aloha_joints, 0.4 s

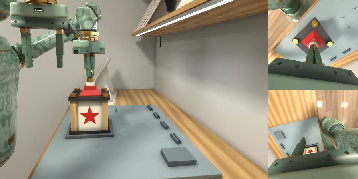R joints 144 64 -95 116 -114 145 90, 363 -302 292, 0 0 -100, -100 0 0, 55. L joints 128 12 -94 90 -100 113 -13, 447 2 234, 0 0 -100, 81 59 0, 3. Torso joints 273. Base. Camera 487 -805 322, 16 97 -18, 99 -16 2
[2.238, 0.207, -1.633, 1.567, -1.741, 1.970, -0.232, 0.03, 2.513, 1.122, -1.663, 2.033, -1.995, 2.533, 1.565, 0.50, 0.273, 0.000, 0.000, 0.000]

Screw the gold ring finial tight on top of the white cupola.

[2.264, 0.205, -1.668, 1.564, -1.695, 1.934, -1.085, 0.00, 2.513, 1.123, -1.663, 2.033, -1.995, 2.534, 1.564, 0.50, 0.273, 0.000, 0.000, 0.000]
